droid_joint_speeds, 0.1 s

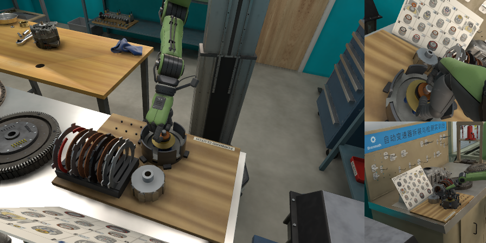R joints -15 15 96 -47 33, 400 -266 79, 3 9 -100, 92 -39 -1, 20, tips 17 22 107, 17 70 108, 6 45 63, -10 43 56. Torso joints 926. Base. Camera 930 -241 617, -75 4 -66, -1 100 7

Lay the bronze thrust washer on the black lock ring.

[-0.01, 0.00, 0.01, 0.00, 0.00, 0.76, 0.000, -0.020, 0.000, 0.000, 0.011, 0.000, 0.000, 0.000, 0.000, 0.000, 0.000, 0.000, -0.001, 0.000, 0.000, 0.00]
